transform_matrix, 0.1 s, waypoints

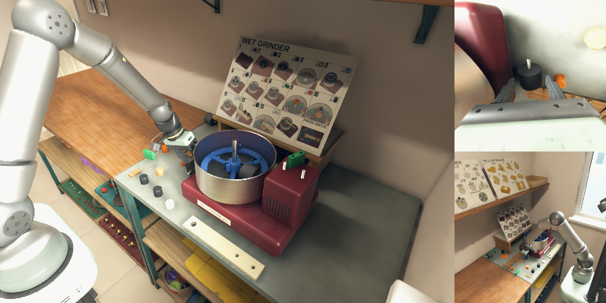R 555 8 895, 24 -28 -93, -11 94 -32, 63. Base. Camera 64 -556 1494, 62 50 -60, 63 -78 0
matrix: -0.965 -0.107 0.239 0.555 -0.175 0.943 -0.284 0.008 -0.195 -0.315 -0.929 0.895; gripper: 0.063
base: 0.000 0.000 0.000

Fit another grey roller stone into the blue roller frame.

matrix: -0.967 -0.099 0.233 0.561 -0.164 0.946 -0.279 0.001 -0.193 -0.308 -0.932 0.872
